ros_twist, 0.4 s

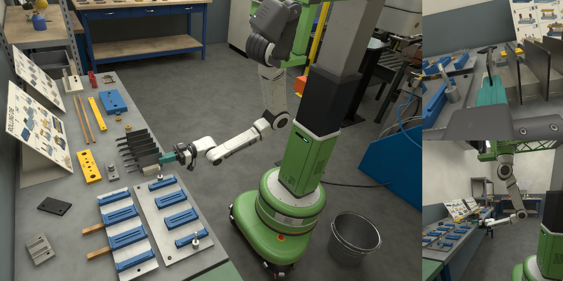R 697 -118 49, 100 -1 0, -1 -100 0, 3. Base. Camera 976 741 841, -41 -68 -61, -87 48 5

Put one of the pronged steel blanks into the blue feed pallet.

twist: {linear: {x: 0.000, y: 0.017, z: 0.180}, angular: {x: -0.11, y: 0.01, z: 0.01}}
gripper: {position: 0.000}
cmd_vel: {linear: {x: 0.000, y: 0.000}, angular: {z: 0.000}}
